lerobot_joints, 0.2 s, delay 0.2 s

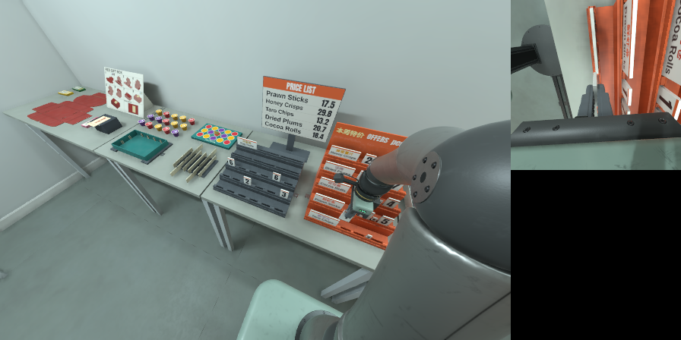R joints -42 13 -45 127 13 45 -102, 416 6 137, 0 1 -100, 100 0 0, 5. Torso joints 532. Base. Camera 4 183 684, 62 29 -73, 42 -91 0
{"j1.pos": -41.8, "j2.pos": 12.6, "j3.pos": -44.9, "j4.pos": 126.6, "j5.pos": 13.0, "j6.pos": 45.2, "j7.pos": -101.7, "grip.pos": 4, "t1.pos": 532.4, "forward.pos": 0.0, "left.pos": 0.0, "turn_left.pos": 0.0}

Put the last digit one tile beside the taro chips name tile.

{"j1.pos": -34.4, "j2.pos": 19.6, "j3.pos": -42.7, "j4.pos": 128.4, "j5.pos": 21.3, "j6.pos": 38.9, "j7.pos": -113.5, "grip.pos": 0, "t1.pos": 532.9, "forward.pos": 0.0, "left.pos": -0.1, "turn_left.pos": 0.0}
